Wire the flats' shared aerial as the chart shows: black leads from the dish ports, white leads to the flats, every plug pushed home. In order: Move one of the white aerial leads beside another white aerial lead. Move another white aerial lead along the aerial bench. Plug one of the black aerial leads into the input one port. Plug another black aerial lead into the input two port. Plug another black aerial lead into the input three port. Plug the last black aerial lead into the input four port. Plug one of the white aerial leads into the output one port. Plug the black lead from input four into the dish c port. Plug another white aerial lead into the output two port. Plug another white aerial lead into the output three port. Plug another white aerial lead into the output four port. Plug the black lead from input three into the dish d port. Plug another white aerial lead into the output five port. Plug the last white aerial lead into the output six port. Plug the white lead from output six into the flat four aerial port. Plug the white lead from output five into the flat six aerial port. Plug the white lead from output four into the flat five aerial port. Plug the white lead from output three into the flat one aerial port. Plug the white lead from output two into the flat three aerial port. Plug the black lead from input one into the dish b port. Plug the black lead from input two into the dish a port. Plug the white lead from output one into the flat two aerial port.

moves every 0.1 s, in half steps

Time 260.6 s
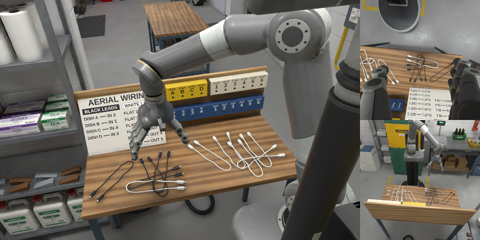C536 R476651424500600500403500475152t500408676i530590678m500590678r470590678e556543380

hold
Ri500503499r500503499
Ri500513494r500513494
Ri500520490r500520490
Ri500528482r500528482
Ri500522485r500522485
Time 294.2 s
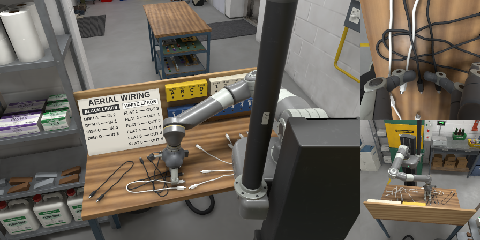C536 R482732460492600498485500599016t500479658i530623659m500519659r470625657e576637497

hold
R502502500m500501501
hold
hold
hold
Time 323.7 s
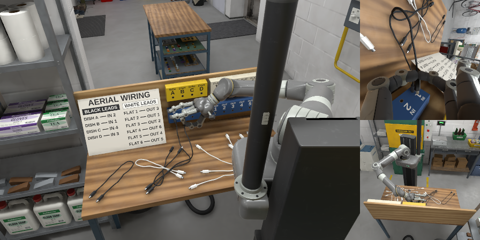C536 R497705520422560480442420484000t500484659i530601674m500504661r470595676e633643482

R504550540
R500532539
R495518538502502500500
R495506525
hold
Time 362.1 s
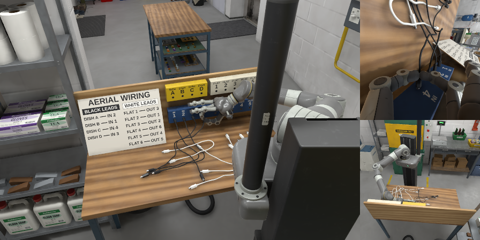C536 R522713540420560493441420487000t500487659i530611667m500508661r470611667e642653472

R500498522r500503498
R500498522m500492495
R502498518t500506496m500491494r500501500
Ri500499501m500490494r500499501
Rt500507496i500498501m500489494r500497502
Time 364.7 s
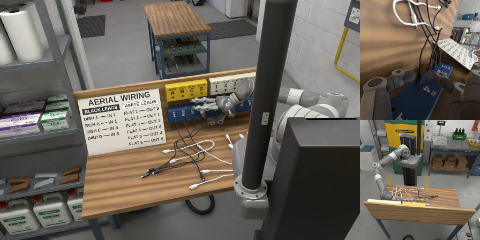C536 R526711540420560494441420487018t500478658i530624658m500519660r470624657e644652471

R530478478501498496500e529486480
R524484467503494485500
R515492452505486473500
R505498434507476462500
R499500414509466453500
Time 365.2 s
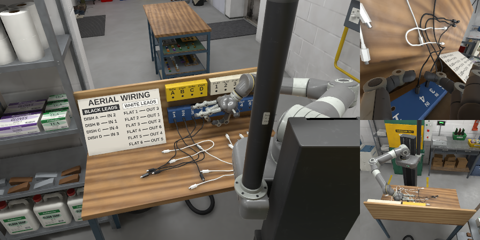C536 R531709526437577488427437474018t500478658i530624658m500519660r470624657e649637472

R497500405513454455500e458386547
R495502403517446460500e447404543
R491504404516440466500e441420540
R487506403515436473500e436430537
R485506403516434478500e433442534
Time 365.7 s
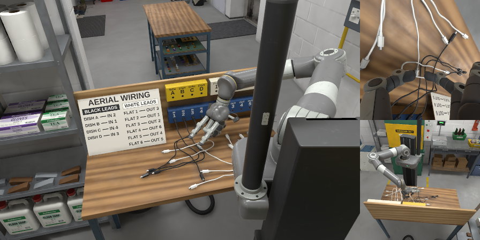C536 R529710499475595479439468428018t500478658i530624658m500519660r470624657e636611482

R487506403517434482500e429448530
R487506403519434484500e428448527
R489508402522434486500e425450523
R488506411522442489500e428456518
R491504422521450494500e431460514
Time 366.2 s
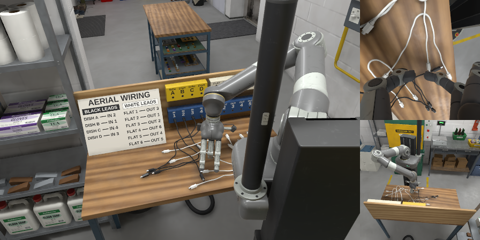C536 R526712473498600492490492401018t500478658i530624658m500519660r470624657e616598489

R496502438516462497500e445472509
R498502458512476498500e460482506
R500502478506488499500
R498500492
hold
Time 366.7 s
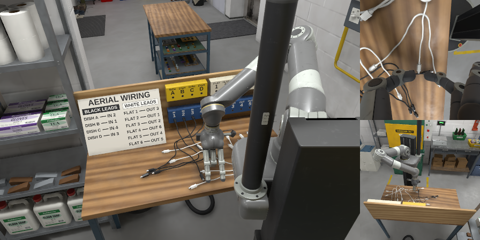C536 R526713466500600500506500400018t500478658i530624658m500519660r470624657e607593491

R500500500500500500500
hold
hold
R502514500
R502536502
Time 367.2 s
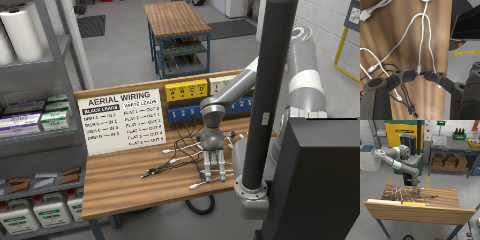C536 R526715466500600500506500400018t500478658i530624658m500519660r470624657e606593491

R502554502e491540514
R502560500500502500500e487548515
R502554500e488540513
R502542500e491530508
R500532500e491522506
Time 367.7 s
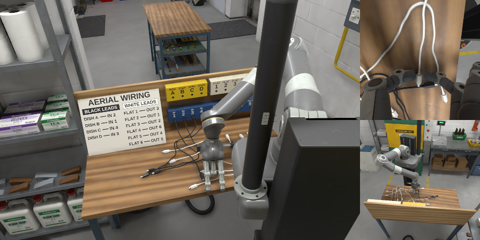C536 R526729466500600500505500400018t500478658i530624658m500519660r470624657e603604495

R500528500e495524505
R500518500e496518503
Re498504500
R500500500
hold
Rt500503500m500499500
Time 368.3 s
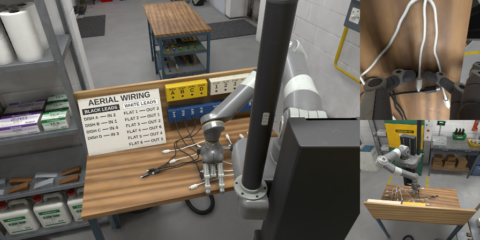C536 R526733466500600500505500400018t500478658i530624658m500519660r470624657e602607495

Rt500506500m500495500
hold
Rm500495500
Rt500503500m500495500
Rt500503500m500495500
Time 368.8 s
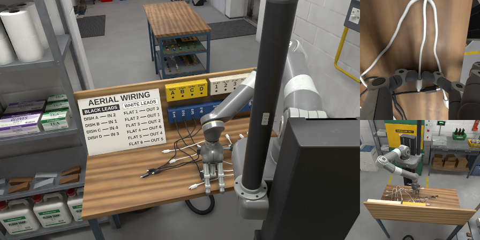C536 R526733466500600500505500400005t500484658i530624658m500513660r470624657e602607495

Rt500503500m500495500
Rt500504500m500495500
Rt500500499m500498499
Rt500506496i500499501m500490494r500496504
Rt500507496i500496504m500489493r500493506
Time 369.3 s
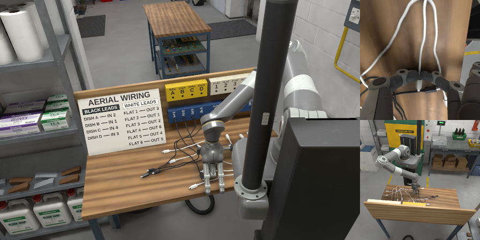C536 R526733466500600500505500400000t500486657i530623658m500509660r470623658e602607495

R500494500t500506497i500494505m500491495r500493506
R500486500t500503499m500495498r500495504
R502474500r500496503
R502462500
R500460500
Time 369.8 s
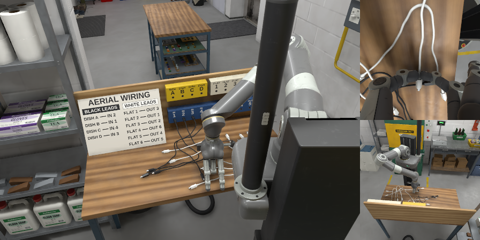C536 R526726466500600500505500400000t500486658i530618663m500510660r470616664e603602494

R500466500
R500480500e507490496
R500494500
Rr500501499
hold
R500498500
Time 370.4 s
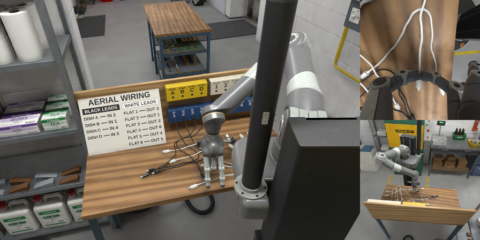C536 R526723466500600500505500400000t500486658i530618663m500510660r470616664e605599493

R500480500498504500500
R500456500496508501500
R502426502494514499500e531462480
R500400502490522500500e547454472
R503382504484532501500e564456463
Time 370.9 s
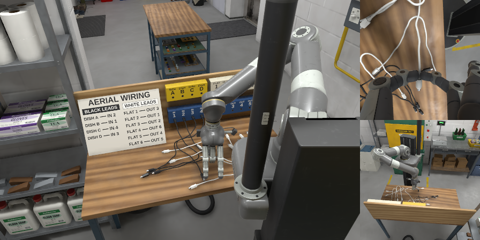C536 R526707466499600495494495400000t500486658i530618663m500510660r470616664e612591489

R505372505476538503500e577466458
R507368507471542506500e585482455
R508368511469546508500e586492452
R511368512471548510500e582498451
R511368512474546511500e574500451
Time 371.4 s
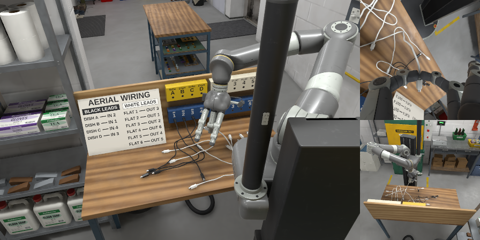C536 R528670468486596474456471415000t500486658i530618663m500510660r470616664e634585475

R510370518478542513500e562500453
R509370525482540512500
R509370527484540511500
R509370527486538511500
R509370527488538513500e529488462
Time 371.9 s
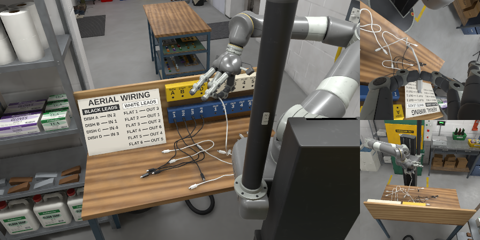C536 R531633474464588470433453443000t500486658i530618663m500510660r470616664e648581461

R508372529488538513500e524490467
R510372529489538514500
R510370529491538514500
R518376527493538514500
R528386529495538515500
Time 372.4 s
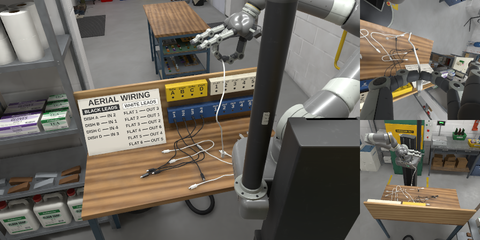C536 R533598481444580481424441474000t500486658i530618663m500510660r470616664e654575450

R527422521496528513500
R512468510
hold
hold
hold
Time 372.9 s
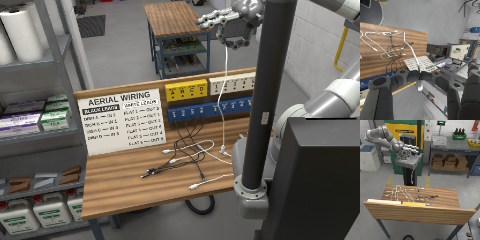C536 R536588485437577487425436484000t500486658i530618663m500510660r470616664e656574445

hold
hold
hold
hold
hold
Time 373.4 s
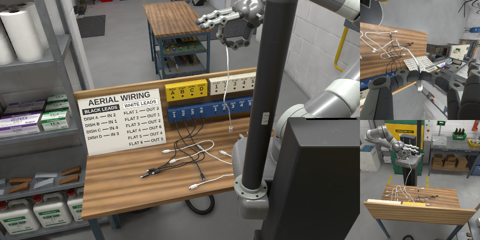C536 R537588484437577487425436484000t500486658i530618663m500510660r470616664e656574445

hold
R500500500
hold
hold
hold
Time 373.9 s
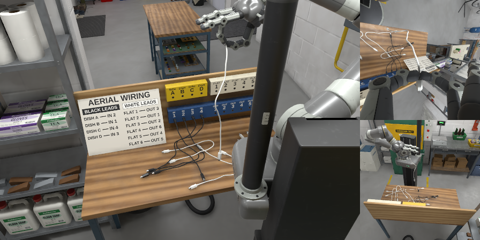C536 R537588484437577487425436484000t500486658i530618663m500510660r470616664e656574445

hold
hold
hold
hold
hold
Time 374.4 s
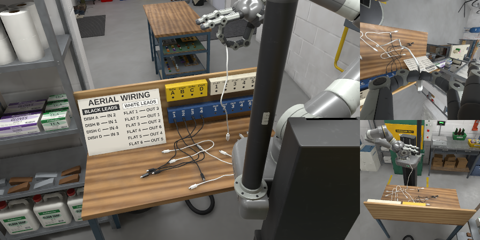C536 R537588484437577487425436484000t500486658i530618663m500510660r470616664e656574445

R529538500500502500500e526534489
R551580500
R545602499
R520610498
R500616502
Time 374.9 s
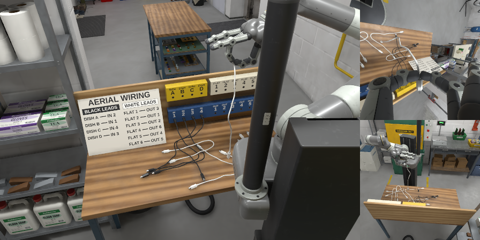C536 R545609484437576487425435485000t500486658i530618663m500510660r470616664e666587440

R496614513500500500500
R501614535498502502500e512558518
R501612555499502504500
R500612569501500504500
R499608576501500504500
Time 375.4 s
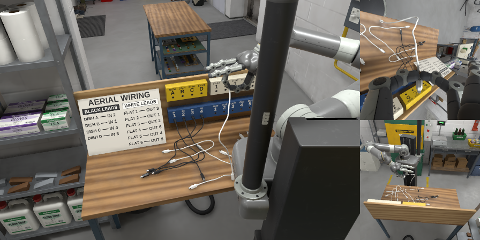C536 R544641495434574486427433485000t500486658i530618663m500510660r470616664e668603446

R500608573499502506500e487562539
R502612571500502508500e490572533
R501614569500502508500e489578529
R501614567500502508500
R500614563500502510500
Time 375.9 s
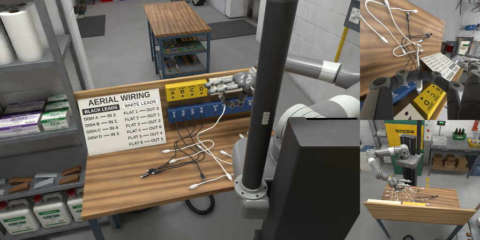C536 R544672515428568484433427487000t500486658i530618663m500509660r470616664e664623456

R501610557502502508500e481578518
R502604549502502508500e480572514
R501598545501504506500e478564513
R500594541501504506500e477564509
R500590539501504506500e473562509
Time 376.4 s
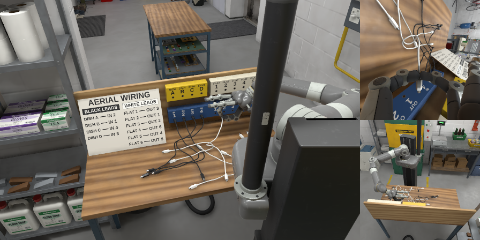C536 R544701528422561485440421488000t500486658i530618663m500509660r470616664e657644461

R498570541503504504500
R496546542
R494526540
R493514536
R496506521
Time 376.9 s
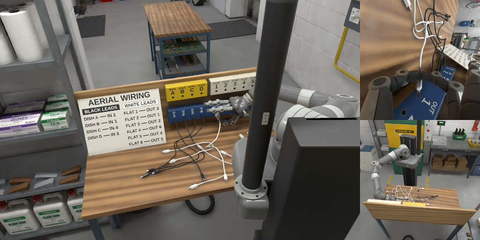C536 R543714539421560487441420488000t500486658i530618663m500509660r470616664e649650467

hold
hold
hold
R497500507498498500500
R494498513498496500500
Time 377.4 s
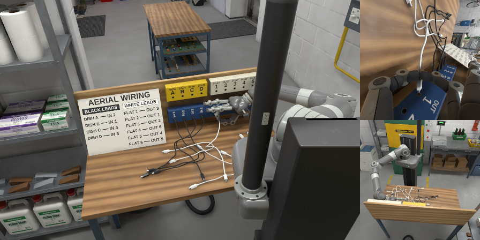C536 R543714540421560486441420488000t500486658i530618663m500509660r470616664e648650468

R493498514
R494500513
R496500511
R496500509
R499500506502506500500
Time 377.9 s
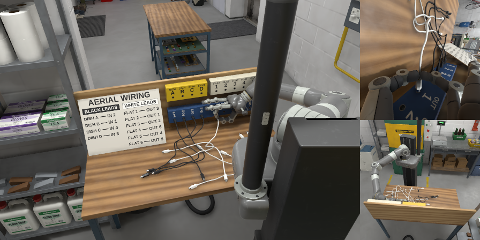C536 R541714543421560485441420488000t500486658i530618663m500509660r470616664e645650471

R505496507504510501500
R506494509507510503500
R505496513504510501500
R503498514504508499500m500495497
R501498516504506499500t500504498i500499501m500494497r500499501e501508496
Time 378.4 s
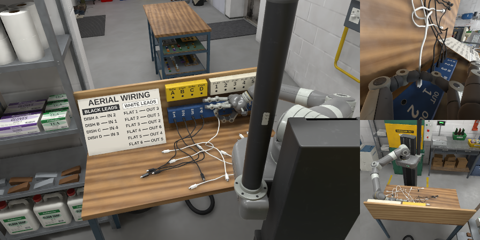C536 R542713545420560494441420490000t500486658i530618663m500509660r470616664e648651468

R501498516t500505497m500493496r500498502
R500498518m500492495r500497502
R500498518t500506497m500491495r500496503
hold
Rt500507496m500490494r500497502
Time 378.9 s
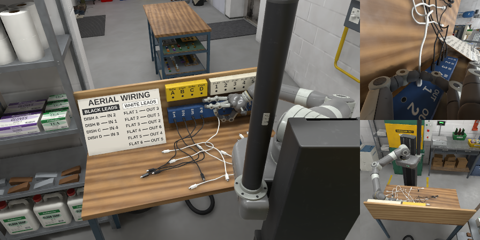C536 R542713547420560495441420490000t500486658i530617664m500509660r470613667e647652468

Rm500489494r500497502
R501498506t500508496i500499501m500488493r500497502
R502498500t500508495i500498501m500487492r500497502
R502500498
R501500496t500510494i500499501m500486491r500497502
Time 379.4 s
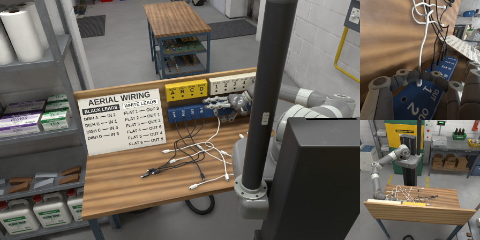C536 R542713547420560496440420490000t500486658i530614665m500509661r470608669e648652467

Ri500494504m500485490r500497502
Rm500484490r500496502
Rt500511493i500496503
Ri500496502m500483489r500497501
Ri500496502r500498501
Rt500507495i500501499m500489492r500504498
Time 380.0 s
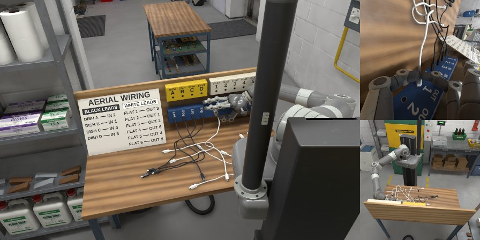C536 R542713547420560496440420490000t500486658i530607670m500509661r470603672e648652467

Rt500499498i500512491m500501497r500514491
Rt500493500i500516489m500509499r500519487
Rt500492501i500515489m500510500r500515489
Rt500492500m500509501r500510492
Rt500496500
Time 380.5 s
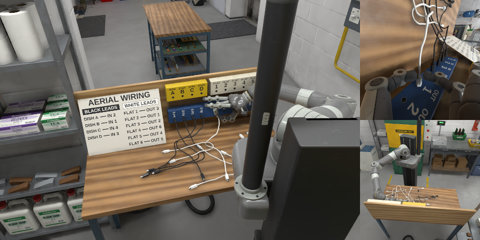C536 R542713546420560496441420490015t500480658i530624658m500518660r470622659e648652467

Rm500501500
R504498497i500502498
R515490493
R528482486
R532476477500504500500t500501500
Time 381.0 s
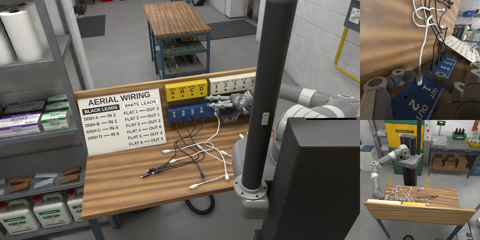C536 R545711545420560496440420490018t500478658i530623659m500519660r470624657e651650465

R527474474499510496500
R510478469500520490500e542456467
R493482465499532484500e542420475
R487484466499534484500e530406488
R488488472500526488500e516418497
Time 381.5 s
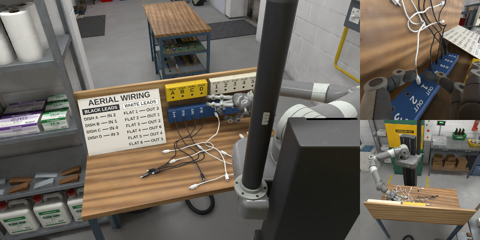C536 R547705536428568513432427505017t500479658i530623659m500519660r470624657e662634457

R489490478498522490500
R490490480496520491500
R490490480498520490500e490418512
R490492480498522490500e477400519
R490492480496522493500e469398520
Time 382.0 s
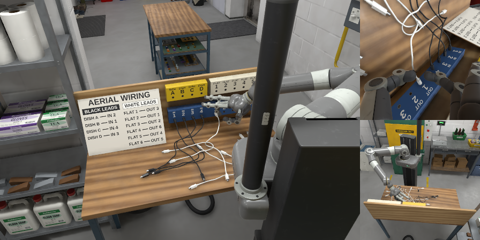C536 R545703531439575525428434521017t500479658i530623659m500519660r470624657e660611460

R490492480496520493500
R491492477494520491500
R491492477494522491500
R490492480494522491500
R490492482494522491500
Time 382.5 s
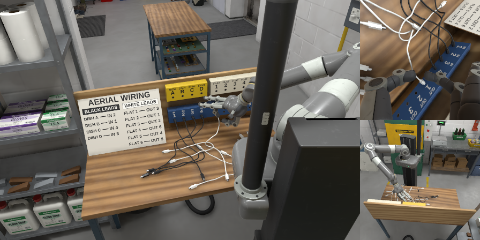C536 R542701525451581533429441539017t500479658i530623659m500519660r470624657e653597464

R488492482496522491500
R484492469492534489500
R477488454485552485500
R470488443480564483500
R468490439478568484500
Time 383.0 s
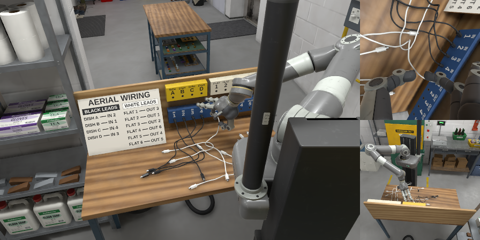C536 R537698515475589538446455571017t500479658i530623659m500519660r470625657e643594473

R467494437477570486500
R469498435474572491500
R469502437475572495500
R469502437475570499500e438532539
R471506434476570501500
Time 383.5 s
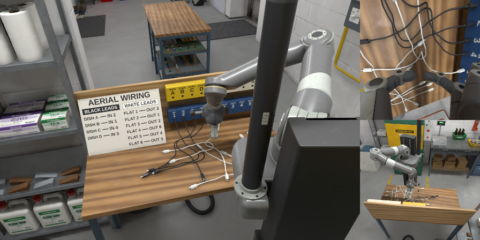C536 R529698498502597523505477597017t500479658i530623659m500519660r470625657e621596487

R471510434476572505500
R471518436481572508500
R473524436485572507500e477574519
R473530434489574506500
R471536434493574507500
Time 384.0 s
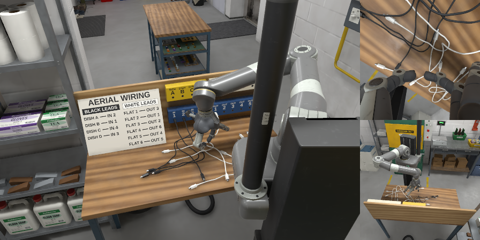C536 R521703479505600504569494572017t500479658i530623659m500519660r470625657e613614493

R473536436495570507500
R476534442497562507500e486592503
R481528455499550506500e489584498
R487520468499534504500
R493510483498520502500
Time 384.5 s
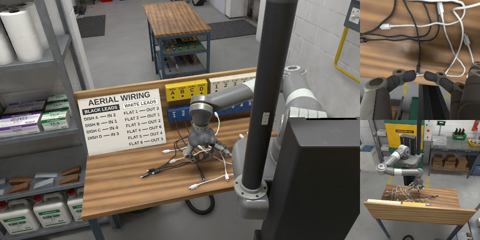C536 R515712465500600500596500527017t500479658i530623659m500519660r470625657e609633494

R497504495
hold
hold
R500522500
R500544502
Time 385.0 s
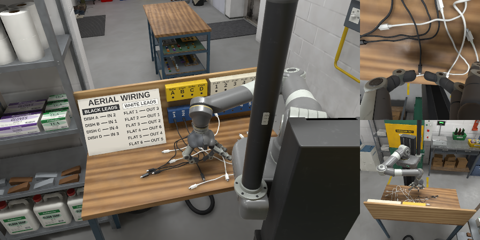C536 R515714464500600500597500523017t500479658i530623659m500519660r470625657e608636494

R498556502500498500500
R500558502
R500552502
R500538502e503528493
R500530500e501524494
